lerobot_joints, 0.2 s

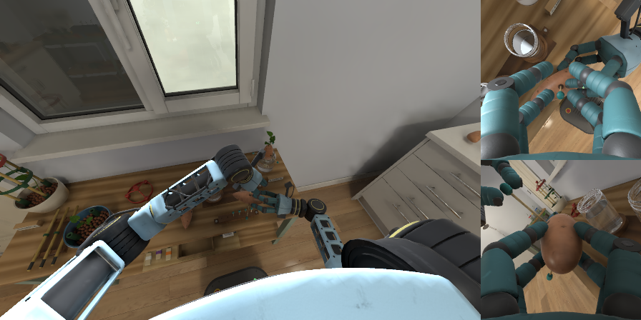R joints -22 4 16 94 102 -78 29, 372 -152 183, 47 88 -1, 62 -34 -71, 25, tips 19 -21 131, 19 21 131, -19 22 130, -19 -20 130. L joints 45 1 -67 101 37 -90 111, 391 -143 276, 22 -35 -91, -85 -53 0, 16, tips 18 16 131, 19 -16 131, -19 -16 131, -19 16 131. Torso joints 832. Base. Camera 126 -22 766, 60 -17 -78, -27 -96 0
{"right_j1.pos": -21.8, "right_j2.pos": 3.8, "right_j3.pos": 15.8, "right_j4.pos": 93.9, "right_j5.pos": 102.2, "right_j6.pos": -78.1, "right_j7.pos": 28.7, "right_grip.pos": 22, "right_thumb_x.pos": 19.1, "right_thumb_y.pos": -20.5, "right_thumb_z.pos": 130.6, "right_index_x.pos": 18.6, "right_index_y.pos": 20.6, "right_index_z.pos": 130.5, "right_middle_x.pos": -18.6, "right_middle_y.pos": 21.6, "right_middle_z.pos": 130.1, "right_ring_x.pos": -18.6, "right_ring_y.pos": -20.4, "right_ring_z.pos": 130.2, "left_j1.pos": 45.4, "left_j2.pos": 1.2, "left_j3.pos": -66.8, "left_j4.pos": 100.8, "left_j5.pos": 36.8, "left_j6.pos": -90.2, "left_j7.pos": 110.7, "left_grip.pos": 14, "left_thumb_x.pos": 18.4, "left_thumb_y.pos": 16.2, "left_thumb_z.pos": 131.3, "left_index_x.pos": 18.6, "left_index_y.pos": -16.0, "left_index_z.pos": 131.4, "left_middle_x.pos": -18.6, "left_middle_y.pos": -15.7, "left_middle_z.pos": 131.4, "left_ring_x.pos": -18.6, "left_ring_y.pos": 15.6, "left_ring_z.pos": 131.3, "t1.pos": 832.0, "forward.pos": 0.0, "left.pos": 0.0, "turn_left.pos": 0.0}

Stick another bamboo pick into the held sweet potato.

{"right_j1.pos": -21.8, "right_j2.pos": 3.7, "right_j3.pos": 15.8, "right_j4.pos": 94.0, "right_j5.pos": 102.3, "right_j6.pos": -78.1, "right_j7.pos": 28.7, "right_grip.pos": 9, "right_thumb_x.pos": 18.1, "right_thumb_y.pos": -4.1, "right_thumb_z.pos": 124.5, "right_index_x.pos": 21.6, "right_index_y.pos": -7.4, "right_index_z.pos": 117.5, "right_middle_x.pos": -15.6, "right_middle_y.pos": -7.4, "right_middle_z.pos": 117.0, "right_ring_x.pos": -15.6, "right_ring_y.pos": 7.6, "right_ring_z.pos": 116.2, "left_j1.pos": 45.6, "left_j2.pos": 1.1, "left_j3.pos": -66.6, "left_j4.pos": 101.2, "left_j5.pos": 37.0, "left_j6.pos": -90.7, "left_j7.pos": 110.9, "left_grip.pos": 13, "left_thumb_x.pos": 18.3, "left_thumb_y.pos": 15.2, "left_thumb_z.pos": 131.3, "left_index_x.pos": 18.6, "left_index_y.pos": -15.0, "left_index_z.pos": 131.3, "left_middle_x.pos": -18.6, "left_middle_y.pos": -16.1, "left_middle_z.pos": 131.4, "left_ring_x.pos": -18.6, "left_ring_y.pos": 15.9, "left_ring_z.pos": 130.9, "t1.pos": 832.1, "forward.pos": 0.0, "left.pos": 0.0, "turn_left.pos": 0.0}
